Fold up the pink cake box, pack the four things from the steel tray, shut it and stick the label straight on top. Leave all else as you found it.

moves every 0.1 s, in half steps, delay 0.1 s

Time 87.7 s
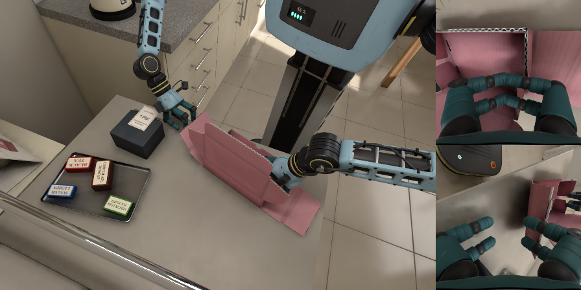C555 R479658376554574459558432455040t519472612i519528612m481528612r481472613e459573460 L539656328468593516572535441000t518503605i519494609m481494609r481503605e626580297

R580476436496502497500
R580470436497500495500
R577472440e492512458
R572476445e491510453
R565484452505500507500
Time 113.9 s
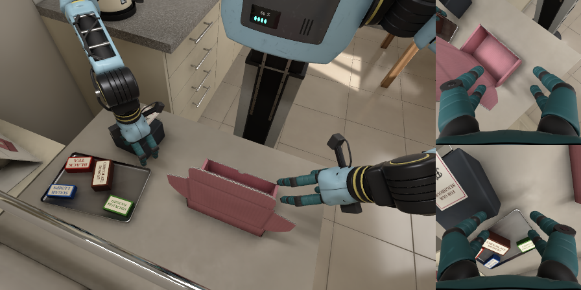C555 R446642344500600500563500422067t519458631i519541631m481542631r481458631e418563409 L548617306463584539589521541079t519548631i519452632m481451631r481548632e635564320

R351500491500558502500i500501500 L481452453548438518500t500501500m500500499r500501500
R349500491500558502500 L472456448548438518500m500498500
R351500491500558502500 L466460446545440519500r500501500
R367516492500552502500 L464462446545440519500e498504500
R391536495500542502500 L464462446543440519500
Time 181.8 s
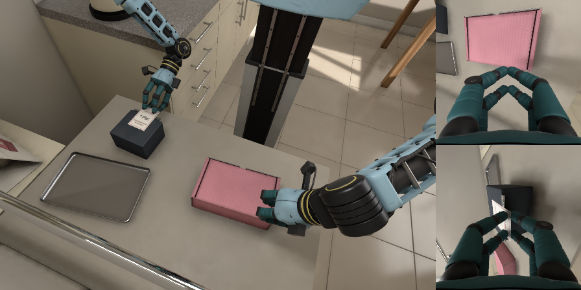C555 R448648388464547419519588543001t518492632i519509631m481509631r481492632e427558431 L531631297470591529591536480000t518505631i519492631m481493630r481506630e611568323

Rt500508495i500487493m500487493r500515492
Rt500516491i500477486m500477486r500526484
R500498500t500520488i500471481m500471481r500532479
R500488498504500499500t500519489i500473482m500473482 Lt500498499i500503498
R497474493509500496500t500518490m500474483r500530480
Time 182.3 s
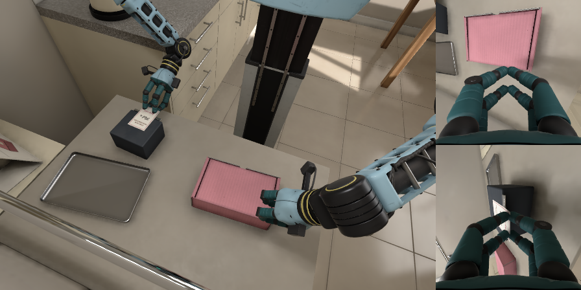C555 R448648387464547419519588543000t518495630i519506630m481506630r481494630e427558431 L531631297470591529591536480000t518505631i519492631m481493630r481506630e611568323

R493460486516500493500
R490448480520500492500i500474483
R489434475522500490500
R492426470520500492500
R514426458514498493500
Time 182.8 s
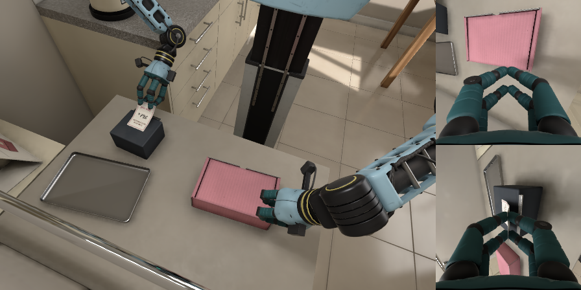C555 R447638384467559426524581554000t518495630i519505629m481505629r481495630e422546435 L531631297470591529591536480000t518505631i519492630m481493630r481506630e611568323

R543436445507496497500
R583458429498494502500
R612482418493494503500i500475485m500475485e510592431
R630498411491494504500e523622407
R632504410491492504500e539624398
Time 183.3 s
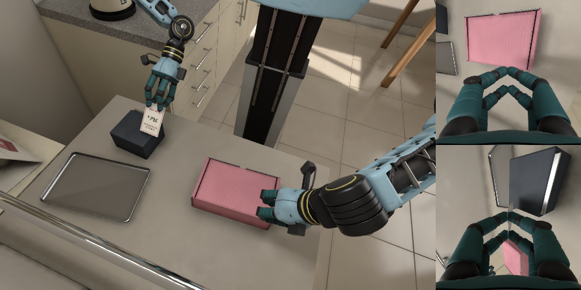C555 R460629371469561427524579557000t518495630i519505629m481505629r481495630e421545434 L531631297470591529591536480000t518505631i519492630m481493630r481506630e611568323

R632504410493492503500
R628504407496492501500
R625504404500494498500
R619504403504494499500
R615504400507494497500e580560406
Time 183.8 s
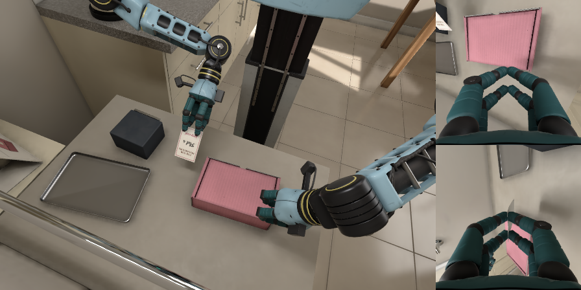C555 R487630351472558424520581555000t518494630i519505629m481505629r481495630e433569413 L531631297470591529591536480000t518505631i519492630m481493630r481506630e611568323

R612502400509492496500e584548406
R612502398509492496500e587536409
R604502404509492496500e585528419
R574500433
R539500467
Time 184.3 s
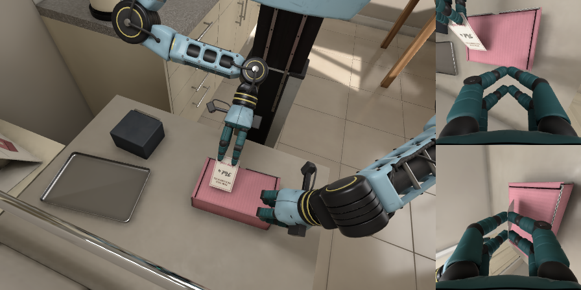C555 R511631329476563426518577561000t518494630i519505629m481505629r481495630e451580394 L531631297470591529591536480000t518505631i519492630m481493630r481506630e611568323

hold
hold
hold
hold
hold
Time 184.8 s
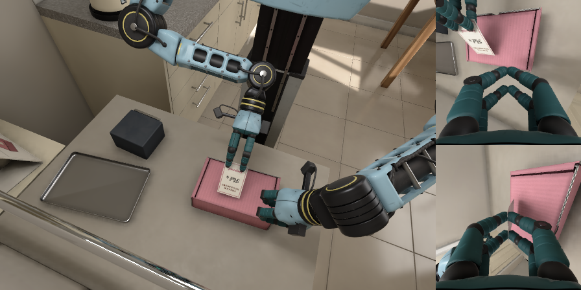C555 R514631327478564427518577561000t518494630i519505629m481505629r481495630e455581390 L531631297470591529591536480000t518505631i519492630m481493630r481506630e611568323

R498520502 Lt500499499
R495540503500500498500 L496500507500500502500
R498552510 L477508526498498512500
R502550519 L456520546495498524500
R506546524502498498500 L441528562491498533500
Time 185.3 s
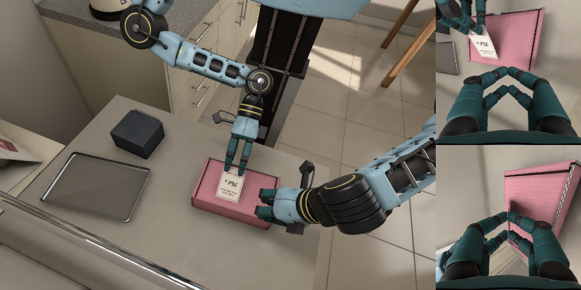C555 R513637327478564427519577562000t518494630i519505629m481505629r481495630e456582391 L529632299467590528590539481000t518505630i519492630m481493630r481506630e611569324

R506540522 L436530567491496537500
R503528515i500476485m500476485r500530479 L433530570491496537500
L433532568491496535500
L441538560492498531500t500498499
L454544546493498525500i500504499
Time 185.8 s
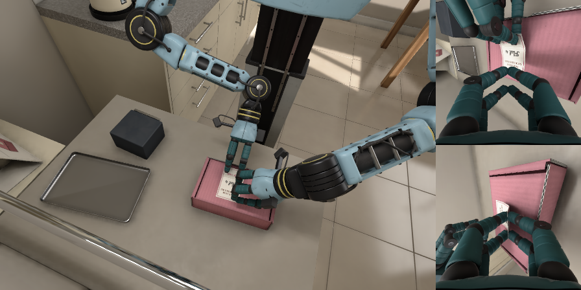C555 R514644330479565427519576562000t518494630i519505629m481505629r481495630e458583393 L515638312445580522578559479000t518506630i519492630m481493630r481506630e613576332

L472548529495498517500
L487548516
L497542505
L499534504
L502522502
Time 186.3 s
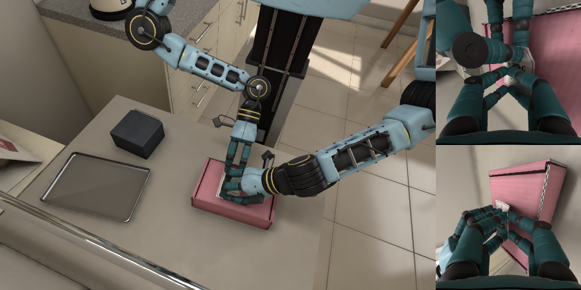C555 R514644330479565427519576563000t518495630i519505629m481505629r481495630e458583393 L510647317437575519572566478000t518504629i519492631m481493630r481506630e610581338

Lt500497499i500510496m500509497r500493497
Lt500491496i500522488m500521489r500483491
Lt500485491i500532479m500531480r500475483
hold
Rt500514492i500482489m500481489r500524485 Lt500486492i500532480r500476484
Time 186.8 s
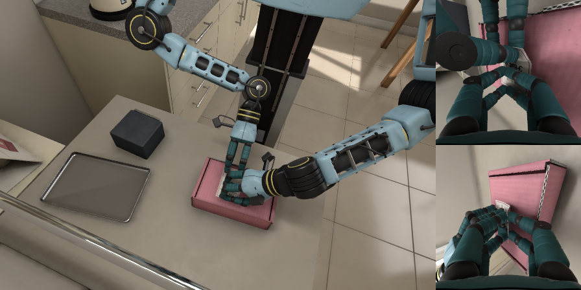C555 R514644330479565427519576563000t518494630i519505629m481505629r481495630e458583393 L510649316437575519572566478000t518500627i519491631m481492630r481501628e609582338

Rt500505498i500493497m500493497r500509496 L497508504
Rt500499500i500501500m500501500r500499500 Lm500531480r500476484
Rt500497500i500503500m500503500r500497500 Lt500485492i500533479
Rt500495500i500505500m500505500r500495500 Lm500532480
Rt500490500i500511500m500511500r500488500
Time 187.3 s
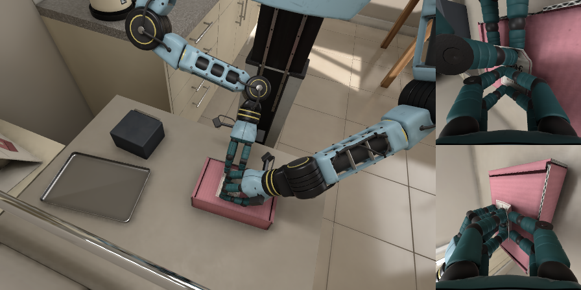C555 R514644330479565427519576563000t518492630i519508630m481509630r481493631e458583393 L510649316437575519572566478000t518500628i519491631m481492631r481501628e609582338

Rt500491501i500510501m500511500r500490500
Ri500507501m500510500
Rm500507500 Lr500477485
hold
Rm500501500
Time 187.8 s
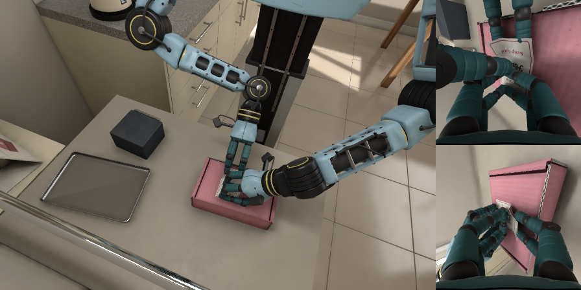C555 R514644330479565427519576563019t518482631i519518631m481523631r481483631e458583393 L510649316437575519572566478000t518500628i519491631m481491632r481500627e609582338

Rm500499500
Rm500498500
Rm500497500
Rm500497500
R501500506m500497500
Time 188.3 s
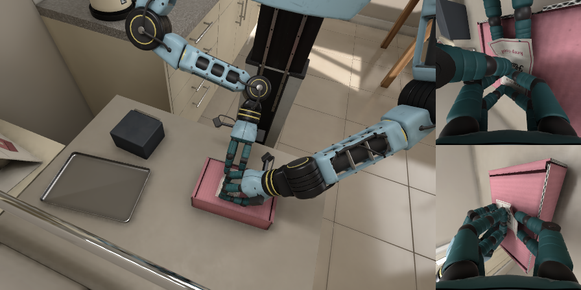C555 R514644330479565427519576563019t518482631i519518631m481522631r481482631e458583393 L510649316437575519572566478000t518500628i519491631m481491632r481499627e609582338

R504498513
R508498524502500498500m500498499
R511496535507500497500m500497499
R514494544509500498500
R513492545511500496500
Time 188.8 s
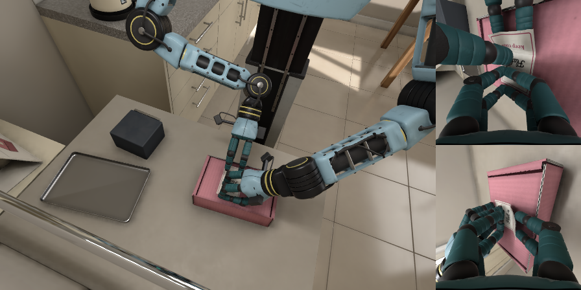C555 R515644334479567429519574564019t518482631i519518631m481520631r481482631e458584394 L510649317437575519572566478000t518499628i519490631m481490632r481499627e609582338

R510482533524500492500
R504470513537502489500 L502498500
R499460496545502487500 L506476499499500496500
R496458487550500485500 L515452497497500493500
R493470474547500487500 L539450489495500483500
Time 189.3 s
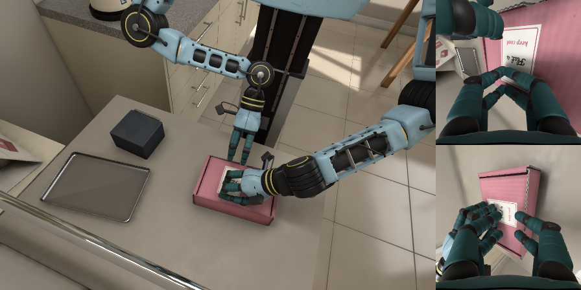C555 R517639338483582445524557578019t518482631i519518631m481518631r481482631e456583395 L510647316438576519573565478000t518500628i519491631m481491632r481499628e609582338

R491486464547500487500 L567468483491500472500t500487492i500529482m500529481r500481487
R487500455545500487500 L586488476489500463500t500494496i500520490m500520489r500490494
R485506450544500486500 L593498473488500459500t500500499i500510496m500510495r500499499
R482510446542500486500 L593504473488500459500t500503501i500505498m500505498r500503501
R481512439542500486500 L586512476489500461500r500503500
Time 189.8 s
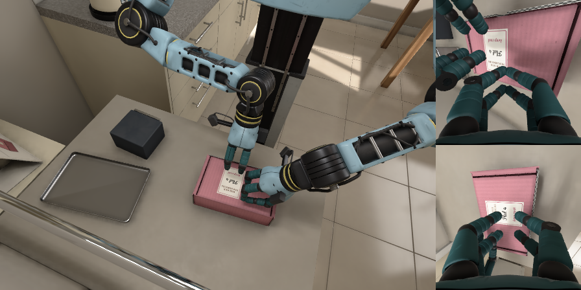C555 R514638330492597476528525593020t518482631i519518631m481518631r481482631e455579387 L526643312456589513585546475000t518503629i519491631m481491632r481502628e618576334

R478518435537500487500 L560526483491500472500
R480518435531500488500 L534540492495502483500
R485514454520500492500 L512536500
hold
hold
